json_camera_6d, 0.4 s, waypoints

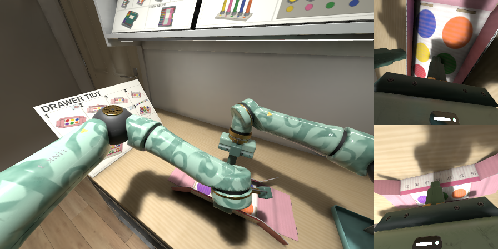R 163 156 469, -8 90 42, 90 24 -35, 0. L 132 224 429, 21 50 84, -38 84 -40, 0. Base. Camera 1238, 0 -83 -55
{"right": {"position": [0.163, 0.156, 0.469], "rotation": [0.419, -0.352, 0.837, 0.905, 0.241, -0.351], "gripper": 0.000}, "left": {"position": [0.132, 0.224, 0.429], "rotation": [0.903, 0.233, -0.362, -0.376, 0.836, -0.399], "gripper": 0.000}, "base": [0.000, 0.000, 0.000]}

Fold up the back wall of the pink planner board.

{"right": {"position": [0.194, 0.140, 0.461], "rotation": [0.425, -0.409, 0.808, 0.904, 0.227, -0.361], "gripper": 0.000}, "left": {"position": [0.130, 0.215, 0.426], "rotation": [0.937, 0.131, -0.323, -0.280, 0.835, -0.473], "gripper": 0.000}, "base": [0.000, 0.000, 0.000]}
